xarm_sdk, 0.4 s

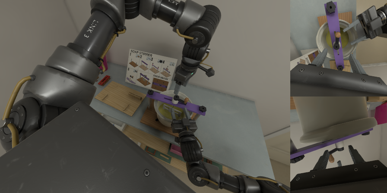R 473 81 214, 78 62 -6, -62 79 0, 62. L 519 124 327, 0 0 -100, -99 13 0, 69. Base. Head 37 51. Camera 111 44 719, 51 38 -77, 60 -80 0
right.set_servo_cartesian([473.1, 81.4, 214.1, 176.7, 86.8, -145.1])
right.set_gripper_position(477)
left.set_servo_cartesian([519.5, 123.6, 326.6, -179.8, 0.1, -97.5])
left.set_gripper_position(532)
base.move(0.0, 0.0, 0.0)
head.move(36.7, 50.8)

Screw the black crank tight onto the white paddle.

right.set_servo_cartesian([464.9, -0.2, 254.6, 181.8, 74.7, -132.6])
right.set_gripper_position(600)
left.set_servo_cartesian([508.5, 175.4, 368.5, -179.8, 0.1, -97.5])
left.set_gripper_position(617)
